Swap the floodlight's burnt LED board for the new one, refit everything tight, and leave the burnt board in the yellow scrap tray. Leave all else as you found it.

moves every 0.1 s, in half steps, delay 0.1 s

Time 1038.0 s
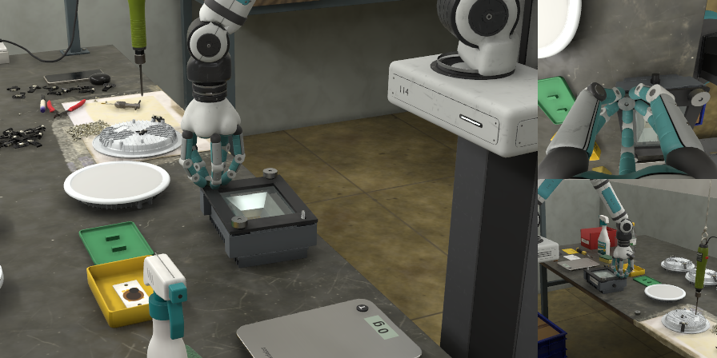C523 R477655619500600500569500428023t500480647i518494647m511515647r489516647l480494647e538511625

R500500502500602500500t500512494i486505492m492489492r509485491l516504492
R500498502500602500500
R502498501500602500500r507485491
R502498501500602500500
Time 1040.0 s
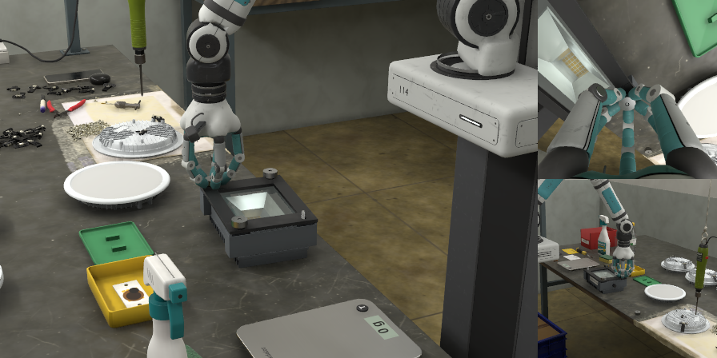C523 R476656619500600500463500593020t500482647i517494646m511514646r491516646l482495646e537511625

R502498501500554500500m490492493r504483491
R503498503500556500500
R503498503500556500500i487508491m488493493r503482491l514500493
R502498501500556500500i488510491m487494493r505484491l514498493
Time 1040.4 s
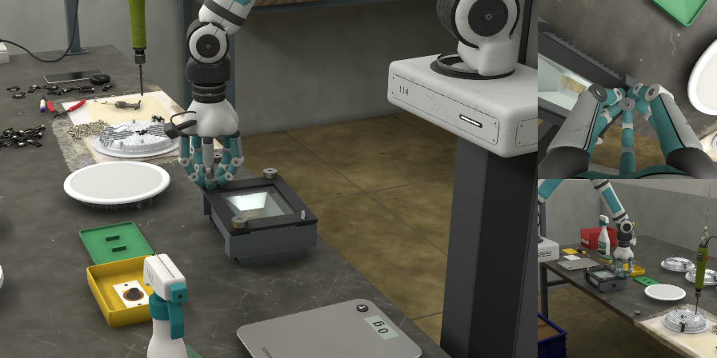C523 R476656619500600500508500600020t500482647i516492646m513512645r489514646l482497646e537511625

R502498501500556500500
R502496501500556500500i489511492m486495493r506485491l515496493
R502496501500556500500
R502498501500556500500
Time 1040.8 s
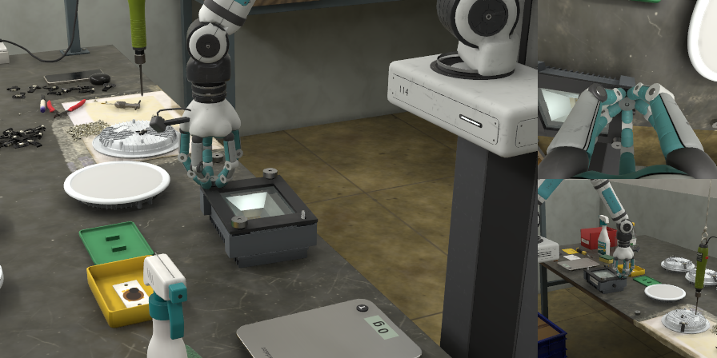C523 R476656619500600500548500588020t500482647i516492646m513512645r489514646l482497646e537511625

R502498501500556500500i489512492m485496493l516494493
R502496501500556500500
R502498501500552500500t501512494i489515492r503484492l516493493
R502498501502532500500t501512494m489492493l513501494
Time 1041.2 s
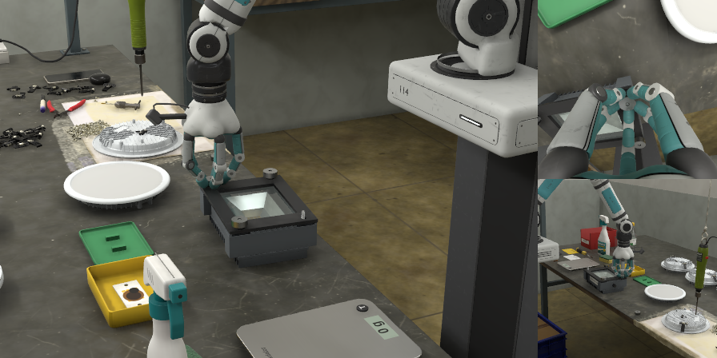C523 R477656619500600499579500561020t500482647i516491646m510515645r491516646l484491646e537511625

Rt501511494r501482492l512503494
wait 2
Rt501508496i492510495m493494496r502487494l509502496
Rt500502499i498503499m498498499r500496499l503501499
Rt500499500i501500500m500501500r499500500l500499500
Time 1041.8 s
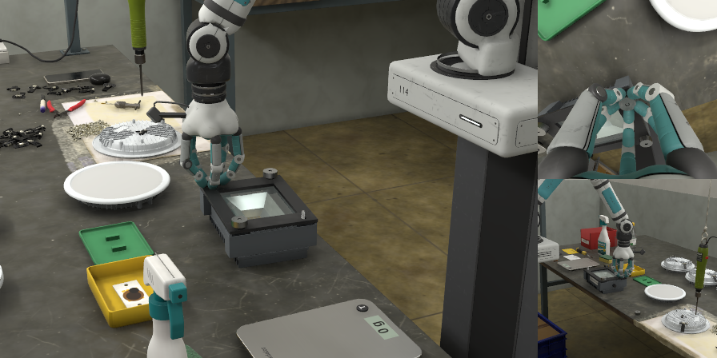C523 R476656619500600500584500554021t500482647i516491646m511515646r491516646l483492646e537511625

Rr499500500l500499500
Rt500500499i501500499m500501499r499500499l500499499
Rt500500499r499501499l499500499
Rt500497500i503500500m502503500r497503500l497499500
Rt500495500i506500500m503505501r496504500l494499500
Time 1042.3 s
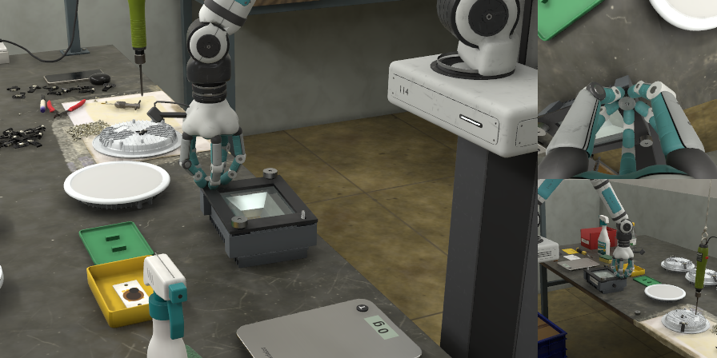C523 R477656619500600500584500554025t500479647i518490646m511516645r490518646l481491646e537511625

Rt500495500i506501500m503504501r496503500l495500500
Rt500498499i503502500r497501500l497501500
R500494502
R500476502
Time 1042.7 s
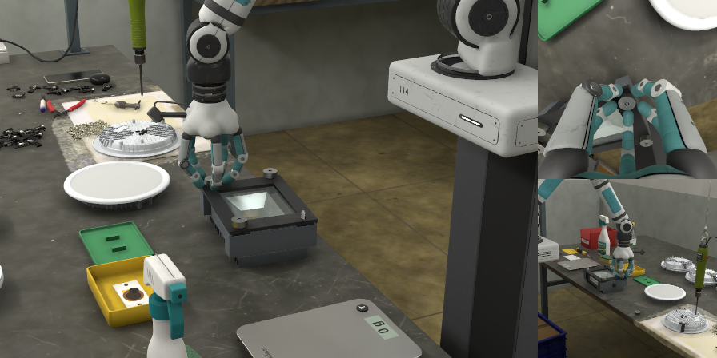C523 R477655619500600500584500554034t500475646i524491646m514521646r486521646l477491646e537511625

R501462504498496500500
R503466514498484500500
R503476528500468500500
R499484548500448500500
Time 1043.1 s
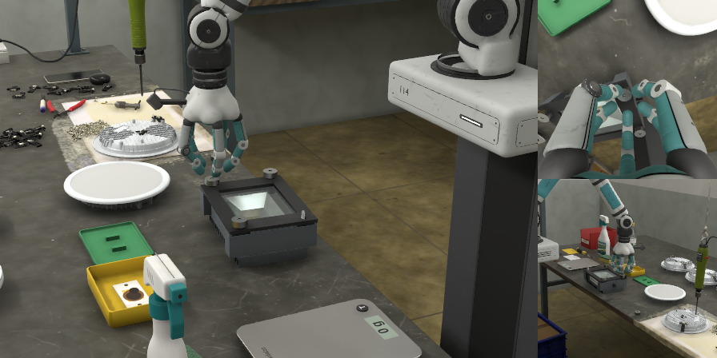C523 R477649621500600500579500561034t500475646i523492646m514521646r486520646l476492646e541508626

R499490564500432500500
R498494577500424500500
R499496581500418500500
R501498580500416502500
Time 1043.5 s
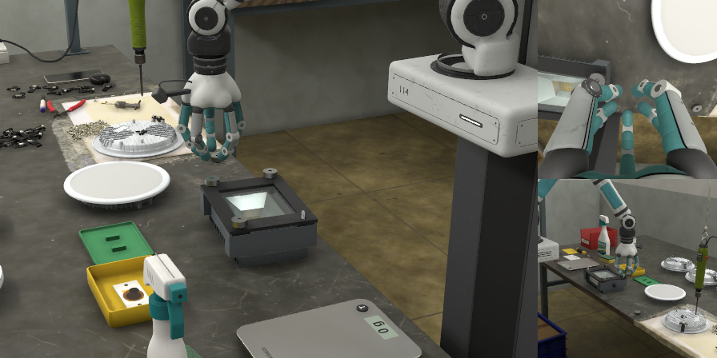C523 R476647635500600499538500592034t500475646i523492646m515521646r486520646l476492646e543507631

R501500580500416502500
R501500580502416500500
R499498581502416500500
R499498582500416500500
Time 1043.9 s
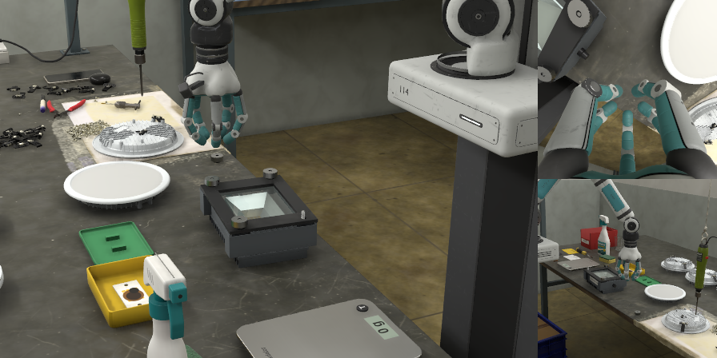C523 R476648651500600500484500599034t500475646i523492646m515521646r486520646l476492646e542508639

R501498582500416500500
R501498582502414501500
R501500582502414501500
R499504582500412500500
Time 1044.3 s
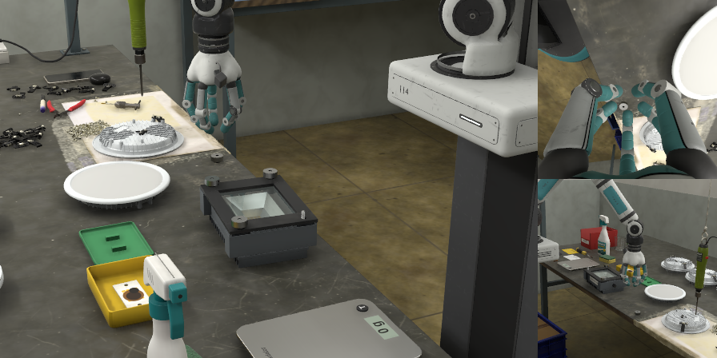C523 R476647671500600500422500563034t500475646i523492646m515521646r486520646l476492646e541510647

R499510581500412500500
R501526572502416500500
R502538559502420500500
R501546539500430502500
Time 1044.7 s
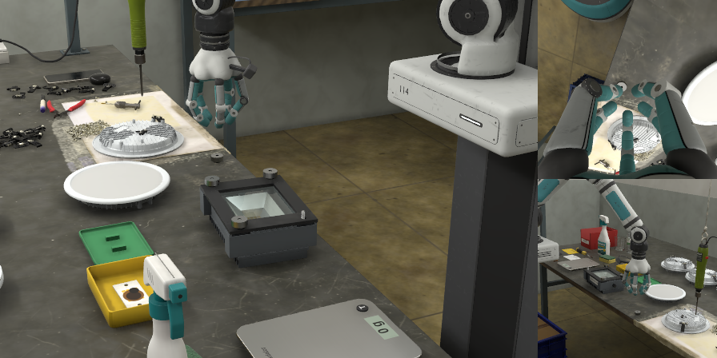C523 R475651686500600499401500511034t500475646i523492646m515521646r486520646l476492646e539515655

R501544522500444502500
R502536510502456500500
R500526502502468500500
R501514498500484502500
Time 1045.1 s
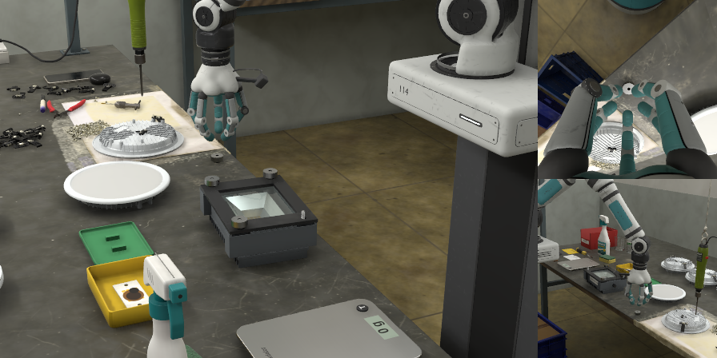C523 R475661693501600500407500464034t500475646i523492646m515521646r486520646l476492646e534521661

R502502500
hold
hold
hold
hold
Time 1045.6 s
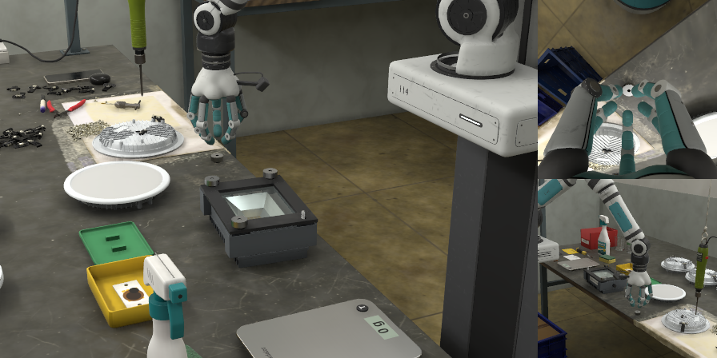C523 R475662693500600500408500461034t500475646i523492646m515521646r486520646l476492646e534522661

R503498497
hold
R501496498
hold
hold
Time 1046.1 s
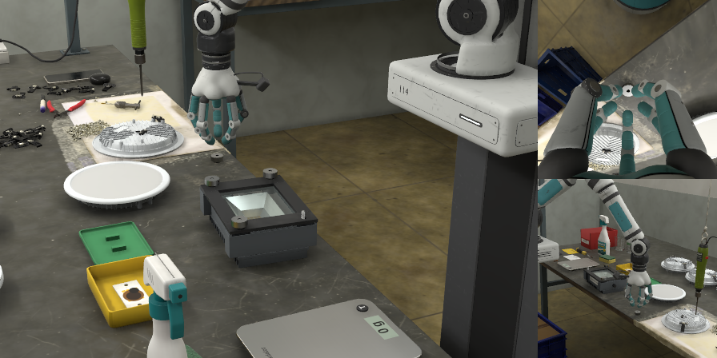C523 R475662692500600500408500461034t500475646i523492646m515521646r486520646l476492646e534522661

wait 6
R500518498
R498538499
R498544499
R500536500
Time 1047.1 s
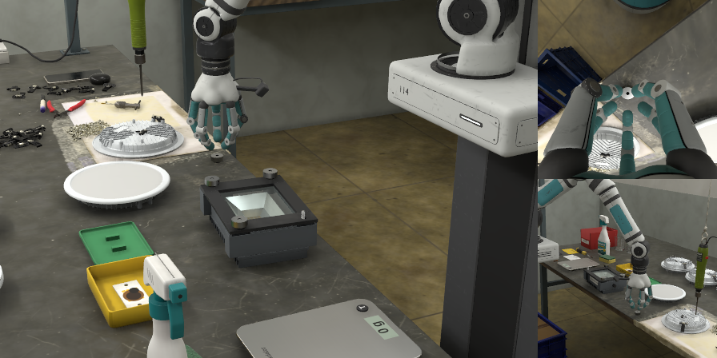C523 R475665692500600500408500461034t500475646i523492646m515521646r486520646l476492646e531525662

R502528500
R504520499
R502508500
hold
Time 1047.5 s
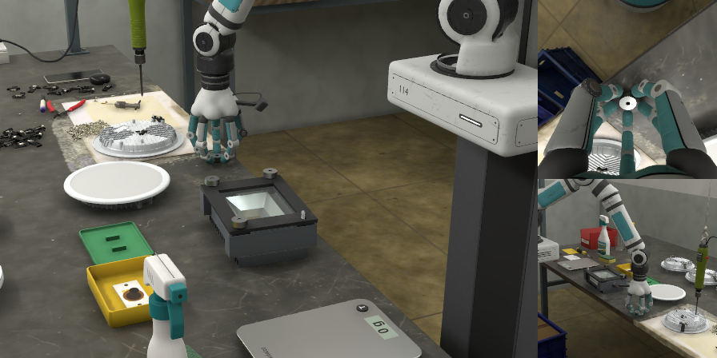C523 R474673692500600500408500461034t500475646i523492646m515521646r486520646l476492646e528529664

hold
Rm500499500r500499500l501501500
Rt500504500i496502500m498496500r502497500l504502500
Rt500507500i493503500
Rt500504500i496501500m497496500r502497500l504502500
Rt500504500i496501500m497496500r502497500l504502500
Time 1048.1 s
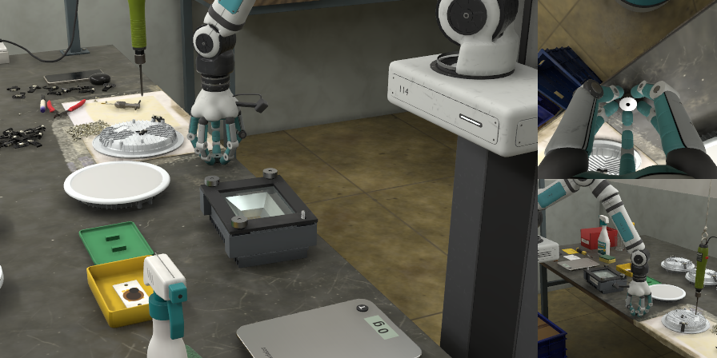C523 R474674692500600500408500461029t500478646i521493646m513518647r487518646l479493646e528529664

Rt500503500i496501500m497496500r502497500l504501500
Rt500503501m499500500r502496500l501500500
Rt500501499i497501498m497497498r502497498l504501498
Rt500504497i492503495m494492495r505493495l509503495
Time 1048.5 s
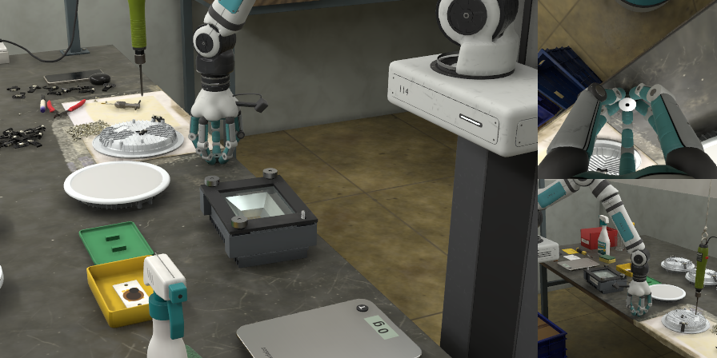C523 R474674692500600500408500461023t500481647i518494647m512516647r488516647l481494647e528529664

Rt500508495i488504492m492488492r508489492l514505492
Ri488504493
Rt500508496r507490494
Ri489505494
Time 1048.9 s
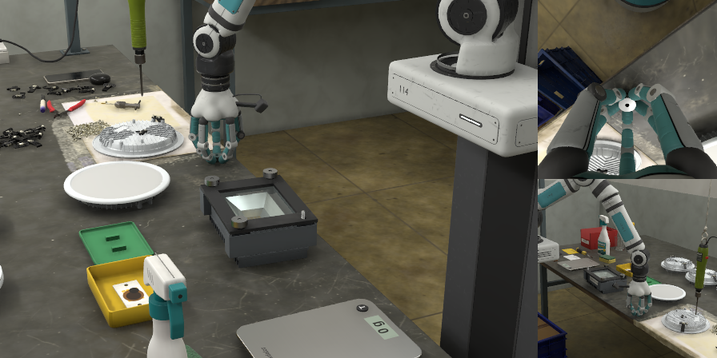C523 R474674692500600500408500461021t500482646i517494646m511515646r489515646l482494646e528529664

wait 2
R502486500
R502472500
R503460497
R503450497500496500500
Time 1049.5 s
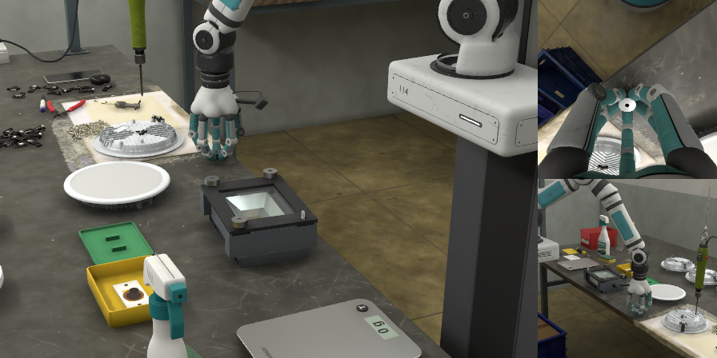C523 R474671693500600500408500461021t500482646i517494646m511515646r489515646l482494646e529528663

R504432493500474500500
R508418484500450500500
R516422465500440500500
R522438447500440498500
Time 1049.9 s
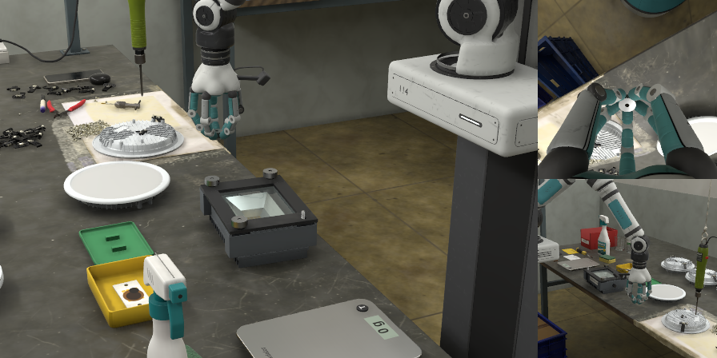C523 R475660691500600500414500448021t500482646i517494646m511515646r489515646l482494646e536519659

R528458429500440498500
R533476414500436500500
R537488407500432500500
R539494404500430500500
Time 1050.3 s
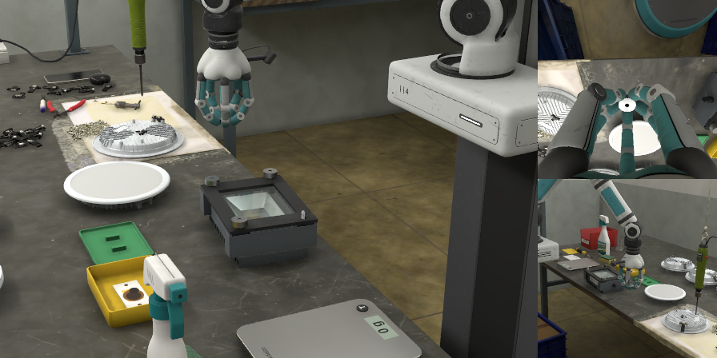C523 R481648676500600500453500412021t500482646i517494646m511515646r489515646l482494646e544509649

R539496404500430500500m494489494r506490494l512506493
R539496406498432500500
R539496406498432499500
R539496404500430498500
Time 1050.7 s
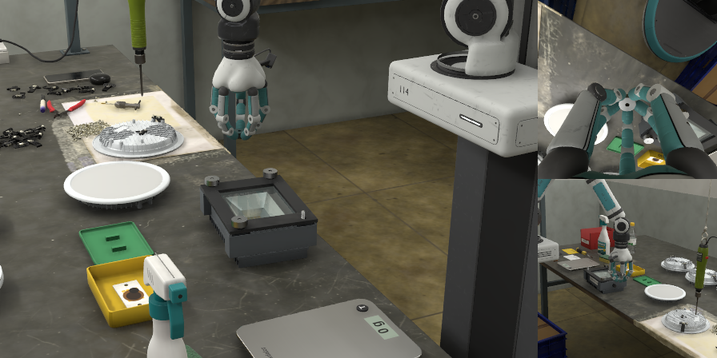C523 R488647657500600501498501400021t500482646i516494646m511515646r489515646l483493646e550504640

R539496404500430500500
R539496406498432500500
R539496406498432500500
R537496405498430500500
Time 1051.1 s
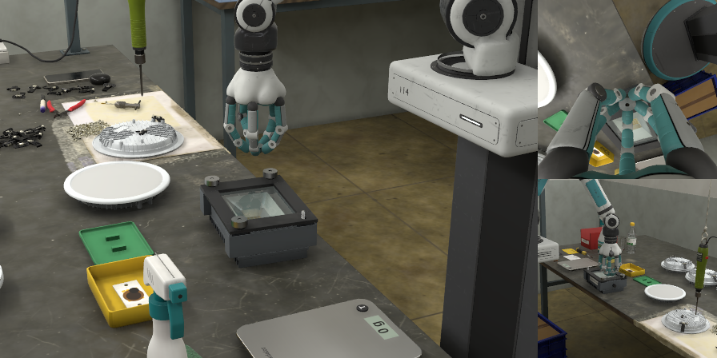C523 R496646636500600501549501413021t500482646i516494646m511515646r489516646l483494646e556500631

R537496405498430499500i489506493l511507493
R539496406498432499500
R538496409498432499500
R536496411498434500500
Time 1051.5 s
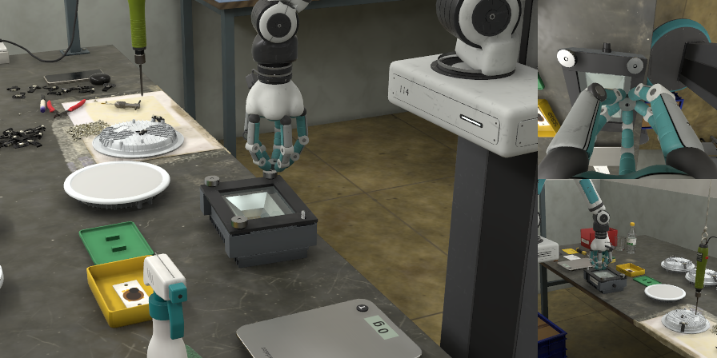C523 R506646612500600501590500455021t500483646i516494646m511515646r489516646l483494646e561498623

R532496418498440500500
R528496427498448499500
R522496439498456499500t500508496i490506494m494488493r505489494l511507494
R519498450498464499500
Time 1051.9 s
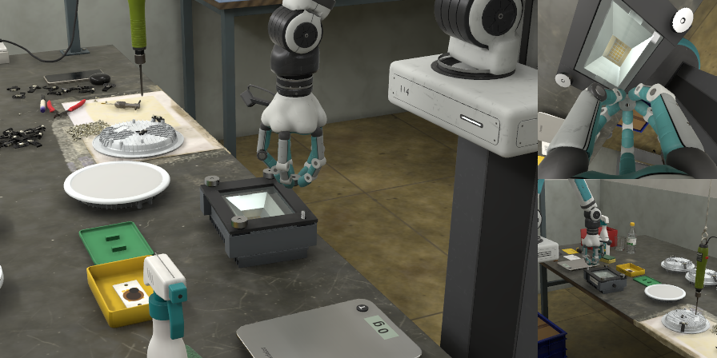C523 R513645594500600501600500500021t500483646i516494645m511515646r489516646l483494646e565498617

R516498463500472500500
R512498474500480500500
R505498486498490500500
R501498498
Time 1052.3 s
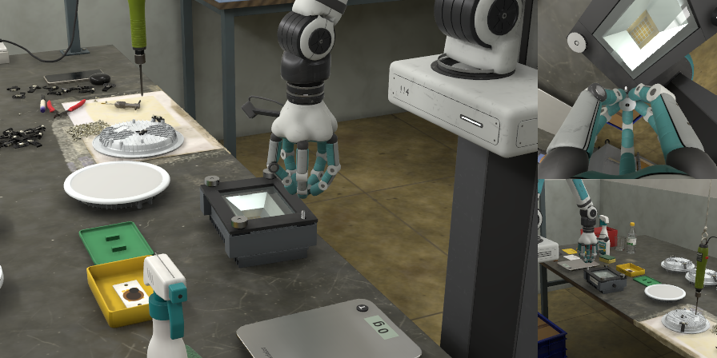C523 R517645585500600501597500523021t500483645i516494645m511515646r489516646l483494646e566498614

hold
hold
hold
hold
R499498504
